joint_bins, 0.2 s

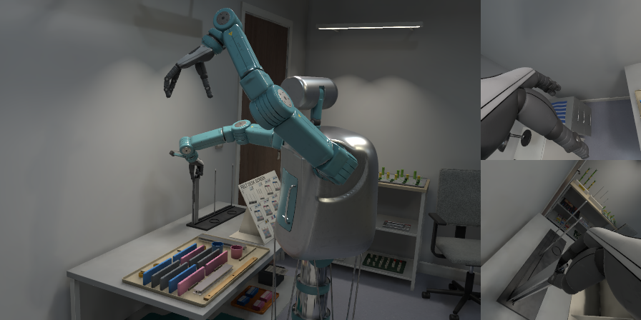R joints 100 61 -122 53 74 -91 125, 410 -671 244, 1 -6 -100, -64 -76 4, 3, tips 16 33 124, 16 58 125, 6 45 63. L joints 127 23 -59 66 74 -115 38, 478 184 705, 0 0 -100, -100 0 0, 96, tips 15 12 123, 21 -106 124, 4 -106 125. Torso joints 428. Base. Camera 521 1434 750, -15 -97 -18, -99 15 4

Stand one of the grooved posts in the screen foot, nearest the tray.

127 128 128 127 128 128 128 1 125 109 136 124 149 139 128 128 128 128 128 128 128 128 128 128 255 128 128 128 128 128 128 128 128 128 128 128 128 128
